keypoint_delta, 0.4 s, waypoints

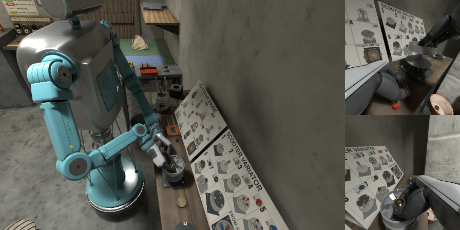R 42 722 473, 71 70 11, 17 -2 -98, 14, tips 16 27 124, 15 67 125, 7 45 62. L -12 822 574, -15 68 -72, -98 0 21, 4, tips 15 -34 124, 15 -61 125, 7 -44 63. Base. Camera 836, 4 66 75, 100 -6 0

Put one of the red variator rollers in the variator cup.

R500514500503500485498501513t501515496i502486496m500500500 L500500500504500500495500501t501485495i502514495m500500500 B500500500
